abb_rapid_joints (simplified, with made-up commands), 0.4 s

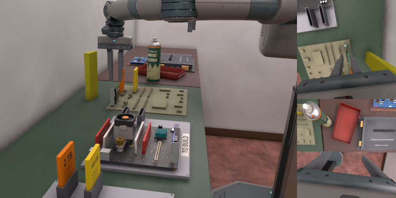R joints 103 59 -86 125 -75 99 -113, 475 -298 270, 0 0 -100, 0 -100 0, 128. L joints 90 42 -96 83 -89 84 -41, 688 305 112, -1 0 -100, 99 13 -1, 25. Torso joints 783. Base. Camera 266 1342 411, 25 -91 -33, -96 -27 3
T_ROB_R: MoveAbsJ [103.3,58.9,-85.6,124.7,-75.4,98.9,-112.8], v10, fine, tool0;
T_ROB_R: g_MoveTo 128.0;
T_ROB_L: MoveAbsJ [90.0,41.8,-96.0,83.1,-89.3,84.3,-41.1], v10, fine, tool0;
T_ROB_L: g_MoveTo 25.2;
Set_torso [782.8];
Set_base [0.0,0.0,0.0];

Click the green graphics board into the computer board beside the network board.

T_ROB_L: MoveAbsJ [89.5,41.2,-96.0,82.4,-89.8,83.6,-41.2], v20, fine, tool0;
Set_base [-0.1,0.0,0.0];
